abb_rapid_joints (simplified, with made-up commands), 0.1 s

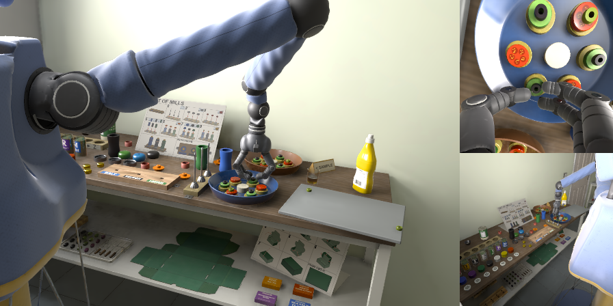R joints -21 118 -3 115 -55 14 34, 555 -632 31, 0 1 -100, 0 100 1, 14, tips 0 -21 159, 15 18 161, -15 13 160. Torso joints 549. Base. Camera -792 -680 577, 94 10 -32, 12 -99 5
MoveAbsJ [-20.6,118.4,-3.2,115.3,-55.5,13.7,33.9], v10, fine, tool0;
g_MoveTo 14.0;
Set_thumb [0.0,-20.8,158.9];
Set_index [15.2,18.3,160.5];
Set_middle [-15.2,13.2,159.7];
Set_torso [549.1];
Set_base [0.0,0.0,0.0];

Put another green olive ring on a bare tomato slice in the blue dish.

MoveAbsJ [-20.6,118.5,-3.1,115.2,-55.5,13.7,33.9], v10, fine, tool0;
g_MoveTo 17.9;
Set_thumb [0.0,-21.1,158.9];
Set_index [15.2,19.6,160.5];
Set_middle [-15.2,18.8,159.7];
Set_base [0.0,-0.1,0.0];
